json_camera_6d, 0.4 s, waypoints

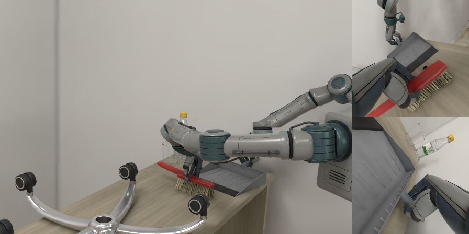R 303 200 2080, 24 84 48, -74 -17 65, 17, tips 15 29 122, 21 61 122, 4 61 123, -13 61 119, -28 58 108. L 66 227 1852, -5 97 22, -70 12 -70, 31, tips 15 -19 122, 21 -65 123, 4 -64 122, -13 -65 119, -28 -62 108. Camera 706, 5 -97 -23
{"right": {"position": [0.303, 0.200, 2.080], "rotation": [-0.631, 0.512, -0.584, -0.739, -0.168, 0.652], "gripper": 0.017, "thumb": [0.015, 0.029, 0.122], "index": [0.021, 0.061, 0.122], "middle": [0.004, 0.061, 0.123], "ring": [-0.013, 0.061, 0.119], "little": [-0.028, 0.058, 0.108]}, "left": {"position": [0.066, 0.227, 1.852], "rotation": [0.710, 0.189, -0.678, -0.702, 0.123, -0.701], "gripper": 0.031, "thumb": [0.015, -0.019, 0.122], "index": [0.021, -0.065, 0.123], "middle": [0.004, -0.064, 0.122], "ring": [-0.013, -0.065, 0.119], "little": [-0.028, -0.062, 0.108]}}

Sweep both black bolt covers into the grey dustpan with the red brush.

{"right": {"position": [0.304, 0.201, 2.081], "rotation": [-0.630, 0.511, -0.584, -0.740, -0.167, 0.652], "gripper": 0.002, "thumb": [0.015, 0.046, 0.116], "index": [0.021, 0.053, 0.120], "middle": [0.004, 0.054, 0.120], "ring": [-0.012, 0.060, 0.119], "little": [-0.028, 0.058, 0.108]}, "left": {"position": [0.144, 0.207, 1.939], "rotation": [0.709, 0.192, -0.679, -0.703, 0.121, -0.701], "gripper": 0.016, "thumb": [0.016, -0.042, 0.116], "index": [0.021, -0.052, 0.120], "middle": [0.005, -0.056, 0.119], "ring": [-0.013, -0.062, 0.118], "little": [-0.028, -0.062, 0.108]}}
